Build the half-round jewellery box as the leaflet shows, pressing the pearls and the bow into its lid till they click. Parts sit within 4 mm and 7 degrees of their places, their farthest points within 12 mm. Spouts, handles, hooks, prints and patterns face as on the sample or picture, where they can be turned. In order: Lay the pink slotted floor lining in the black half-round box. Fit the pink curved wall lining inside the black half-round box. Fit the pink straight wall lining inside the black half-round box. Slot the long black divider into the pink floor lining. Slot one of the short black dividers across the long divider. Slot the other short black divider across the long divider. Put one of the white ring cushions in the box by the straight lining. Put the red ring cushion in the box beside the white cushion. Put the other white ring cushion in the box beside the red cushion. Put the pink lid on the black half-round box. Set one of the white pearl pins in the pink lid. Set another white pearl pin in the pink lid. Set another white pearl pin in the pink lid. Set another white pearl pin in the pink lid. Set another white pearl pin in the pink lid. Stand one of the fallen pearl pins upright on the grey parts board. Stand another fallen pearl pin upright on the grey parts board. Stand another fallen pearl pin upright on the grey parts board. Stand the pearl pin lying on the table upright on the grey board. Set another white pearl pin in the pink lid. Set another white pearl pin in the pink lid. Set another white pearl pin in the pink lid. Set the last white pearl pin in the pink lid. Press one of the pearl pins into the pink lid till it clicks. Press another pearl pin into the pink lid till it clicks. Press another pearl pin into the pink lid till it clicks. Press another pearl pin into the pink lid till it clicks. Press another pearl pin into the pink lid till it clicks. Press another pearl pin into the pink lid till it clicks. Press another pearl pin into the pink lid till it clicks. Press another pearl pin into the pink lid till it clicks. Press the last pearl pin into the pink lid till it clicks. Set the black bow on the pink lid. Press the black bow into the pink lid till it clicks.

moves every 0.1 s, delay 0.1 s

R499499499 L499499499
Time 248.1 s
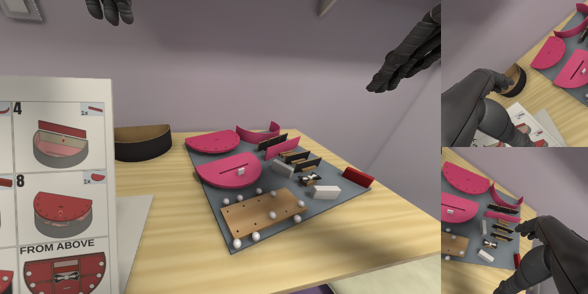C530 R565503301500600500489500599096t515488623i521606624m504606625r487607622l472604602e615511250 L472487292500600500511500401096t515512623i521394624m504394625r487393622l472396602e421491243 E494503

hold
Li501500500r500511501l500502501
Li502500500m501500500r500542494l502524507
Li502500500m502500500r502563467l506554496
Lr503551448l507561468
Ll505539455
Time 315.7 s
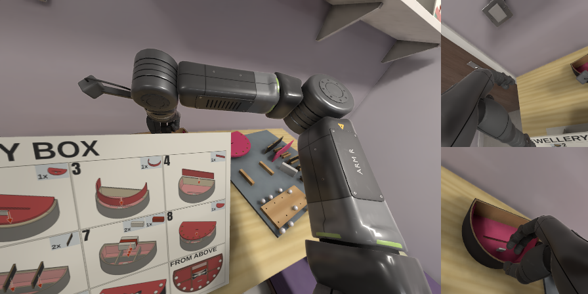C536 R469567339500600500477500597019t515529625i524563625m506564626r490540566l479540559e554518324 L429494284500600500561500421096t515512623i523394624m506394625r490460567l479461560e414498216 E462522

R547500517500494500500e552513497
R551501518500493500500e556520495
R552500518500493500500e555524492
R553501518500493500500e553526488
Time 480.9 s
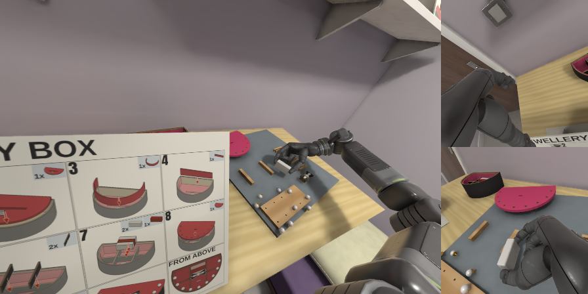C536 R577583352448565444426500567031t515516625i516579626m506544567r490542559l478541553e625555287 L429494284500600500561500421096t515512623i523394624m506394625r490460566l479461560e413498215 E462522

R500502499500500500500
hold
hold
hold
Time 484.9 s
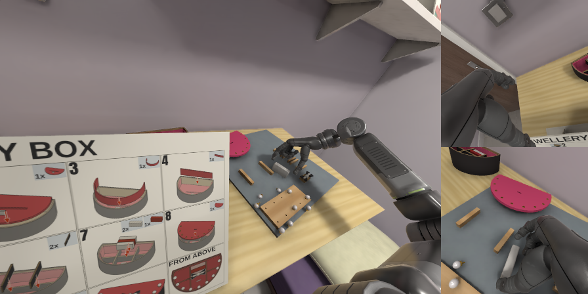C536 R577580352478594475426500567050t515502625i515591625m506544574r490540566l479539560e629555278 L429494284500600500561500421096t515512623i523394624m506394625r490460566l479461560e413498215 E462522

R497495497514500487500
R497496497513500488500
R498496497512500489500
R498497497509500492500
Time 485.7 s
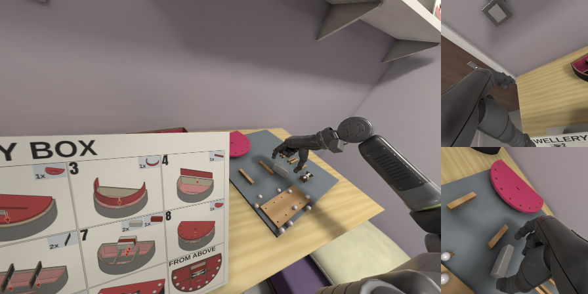C536 R576579352500600500426500567050t515502625i515591625m506544574r490540566l479539560e631555273 L429494285500600500561500421096t515512623i523394624m506394625r490460566l479461560e413498215 E462522

hold
R501502500
R502506500
R502509500
R501510500
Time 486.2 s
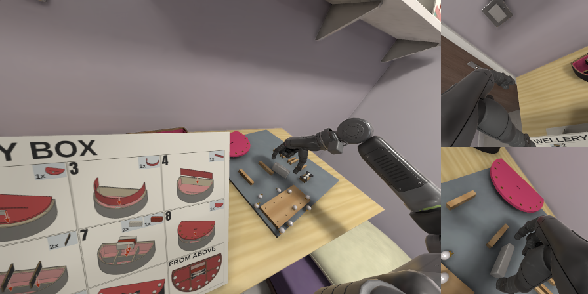C536 R577580352500600500426500567050t515502625i515591625m506544574r490540566l479539560e631555273 L429494285500600500561500421096t515512623i523394624m506394625r490460566l479461560e413498215 E462522

R500509499500501500500
R500507499
R500504499500500500500
hold
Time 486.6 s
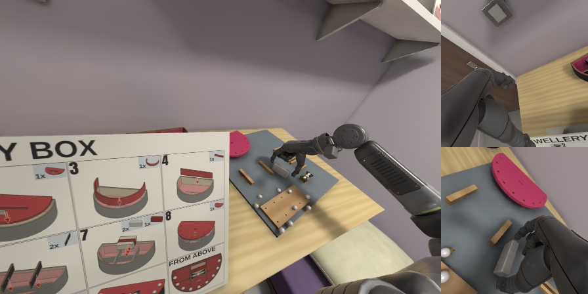C536 R577584353500600500427500568050t515502625i515591625m506544574r490540566l479539560e631554272 L429494285500600500561500421096t515512623i523394624m506394625r490460566l479461560e413498215 E462522

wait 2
Rt500504500i500495500
Rt500510500
Ri500495500
Rt500503500i500495500
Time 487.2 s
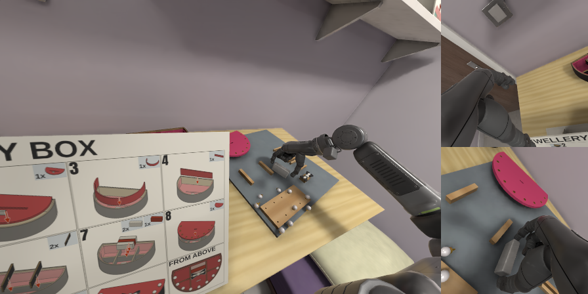C536 R577585353500600500426500568045t515506625i515587625m506544574r490540566l479539560e631555272 L429494285500600500561500421096t515512623i523394624m506394625r490460566l479461560e413498215 E462522

Rt500502500i500495500
Ri500497500l500500499
Rt500504500i500498500m500500497r500500498l500500498
Rt500505500i500497500r500500497l500500497
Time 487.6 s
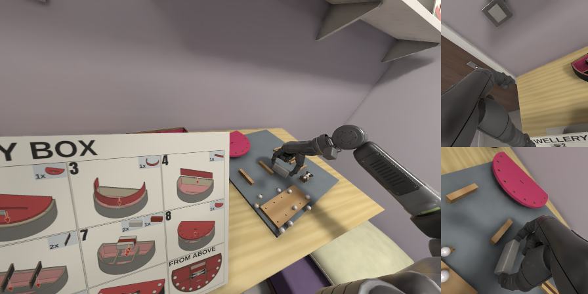C536 R577585353500600500426500568039t515510625i515584625m506544574r490540565l479539559e631554272 L429494285500600500561500421096t515512623i523394624m506394625r490460566l479461560e413498215 E462522

Rm500500497
Ri500496500m500500497r500500497l501501498
Rm500500497r500501498l501501498
Rr500501498
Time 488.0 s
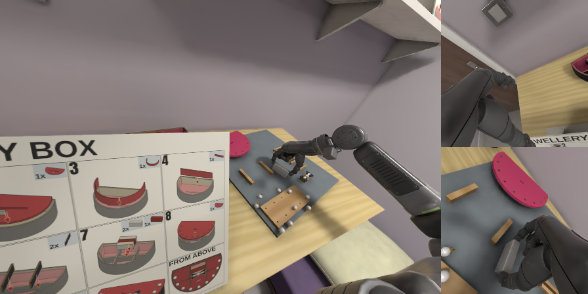C536 R577585353500600500426500568038t515511625i515584625m506544570r490540562l479540556e631554272 L429494285500600500561500421096t515512623i523394624m506394625r490460566l479461560e413498215 E462522

Rl500500499
R500498499
R500495499e499503503
R500491499t500504499i501496500
R499490498
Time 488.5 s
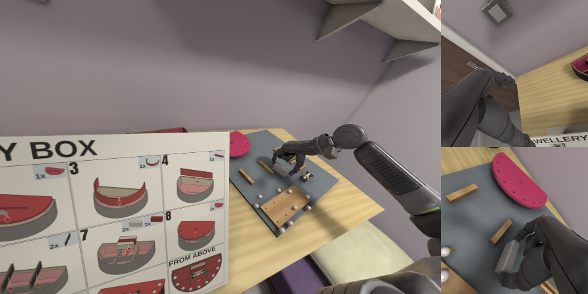C536 R577584353500600500426500568037t515511625i515583625m506544568r490541561l479540555e631555272 L429494285500600500561500421096t515512623i523394624m506394625r490460566l479461560e413498215 E462522

R499491498
R500493499
Rt500505500i500495500
hold
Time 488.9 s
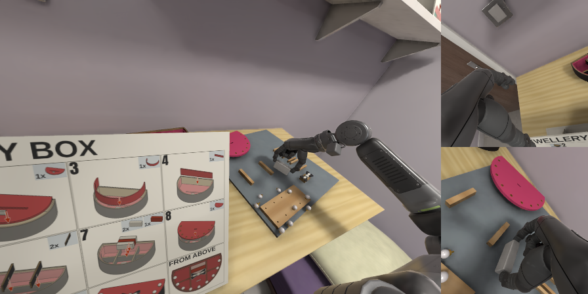C536 R577581353500600500426500568036t515512624i516583625m506544568r490541561l479540555e631555273 L429494285500600500561500421096t515512623i523394624m506394625r490460566l479461560e413498215 E462522

hold
R500493498
R499486498
R498475499
R495468499500498500500
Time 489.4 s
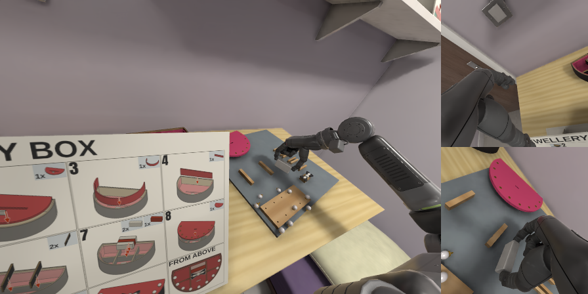C536 R577578352500600500426500568035t515513624i515582625m506544568r490541561l479540555e631555273 L429494285500600500561500421096t515512623i523394624m506394625r490460566l479461560e413498215 E462522

R479469500500493500500t500502500i500497500
R462476501500488500500i500498500m500500501r500500501l500500501
R449486502500484500500
R444492502500482500500t501501500m500500502
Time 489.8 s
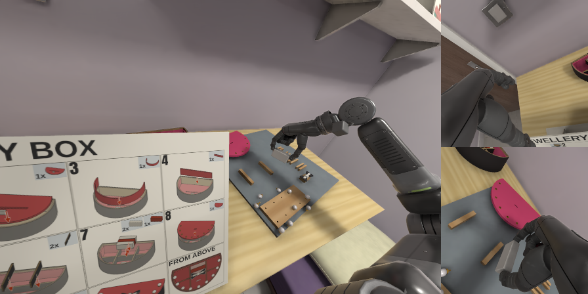C536 R567567353500600500419500559035t515513624i515582626m506544569r490541561l479540555e628553282 L429494285500600500561500421096t515512623i523394624m506394625r490460566l479461560e413498215 E462522

R441495502500481500500i500499500r500500501l501499501
R441496502500480500500t500501500
R441496502500480500500m500500501r500500501l500500501
R441496502500481500500m500500501r500500501l500500501
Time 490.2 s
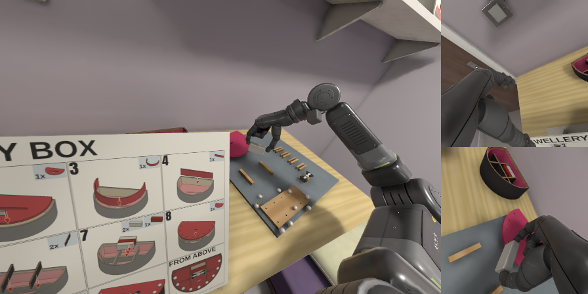C536 R543566354500600499406501535035t516513624i515582626m506544570r490541562l479539557e618551299 L429494285500600500561500421096t515512623i523394624m506394625r490460566l479461560e413498215 E462522

R441497502501481500500t500502500i500498500e463495538
R442498502501481501500t500503500e461493534
R441498502501481501500i500497500
R441499501500481500500t500502500
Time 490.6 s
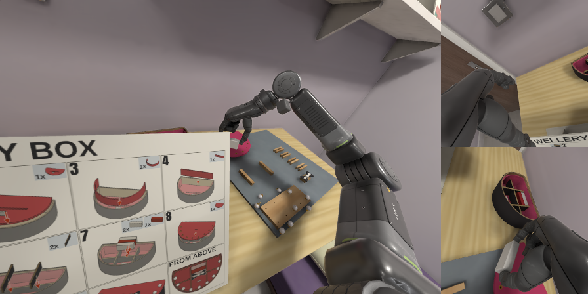C536 R516565355500600500400500505035t516513624i515582626m506544571r490541563l479539557e598548318 L429494284500600500561500421096t515512623i523394624m506394625r490460566l479461560e413498215 E462522

R442500502500481500500i500498500
R442501502500482501500t500501500
R442501502500481501500
R442501501501481500500
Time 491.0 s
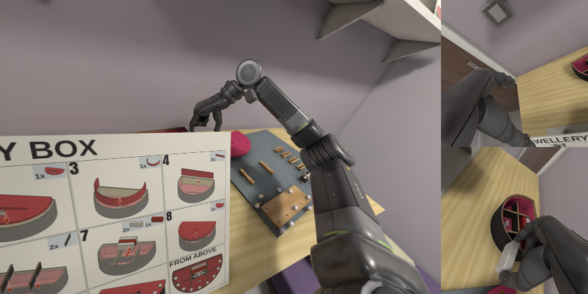C536 R495566356500600499402500481035t516513624i515581626m506544571r490541563l479539557e582547326 L429494284500600500561500421096t515512623i523394624m506394625r490460566l479461560e413498215 E462522

R442501502501481500500
R445501502501482500500
R452501501500485501500m500500501e440492501
R461501500500488501500
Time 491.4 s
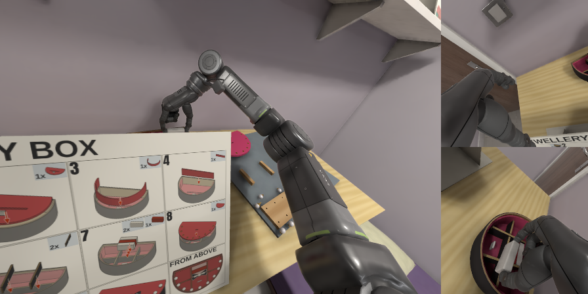C536 R472567357501600500410500456035t515513624i515581626m506544571r490541563l479539557e555546331 L430494284500600500561500421096t515512623i523394624m506394625r490460566l479461560e414498215 E462522

R474502500501492500500
R485504499501495500500r500500501
R494502500
hold
